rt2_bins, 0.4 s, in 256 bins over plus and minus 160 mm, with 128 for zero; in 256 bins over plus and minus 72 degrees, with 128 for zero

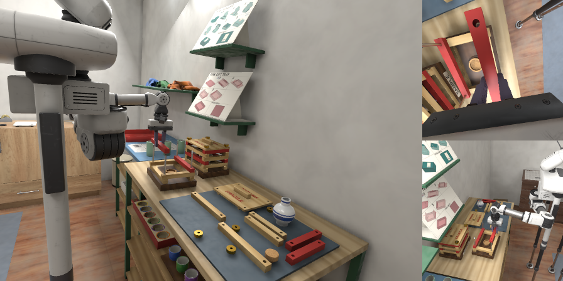R 551 326 199, 0 0 -100, -100 8 0, 23. Base. Camera 116 -753 490, 55 80 -21, 83 -55 9

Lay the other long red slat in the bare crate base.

0 128 128 124 128 128 128 223 128 128 128
